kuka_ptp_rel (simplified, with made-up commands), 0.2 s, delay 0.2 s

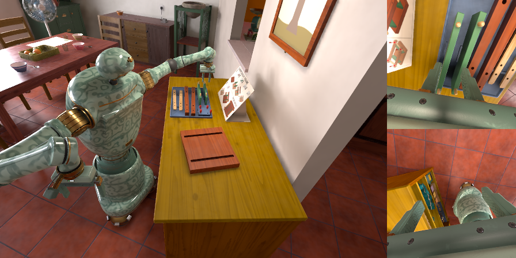R joints 154 88 -111 120 -133 147 -145, 386 -425 231, 0 0 -100, -86 -51 0, 110. L joints 133 98 -95 68 133 -141 -35, 324 721 168, -1 -1 -100, -85 -53 1, 38. Torso joints 183. Base. Camera 855 -600 851, -32 70 -64, 88 46 6

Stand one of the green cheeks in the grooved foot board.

R: PTP_REL {A1 -0.04, A2 -0.05, A3 -0.01, A4 -0.04, A5 0.06, A6 -0.08, A7 0.06}
L: PTP_REL {A1 -0.03, A2 -0.19, A3 -0.11, A4 -0.62, A5 -0.34, A6 0.46, A7 -1.11}
L: GRIP(35.0)
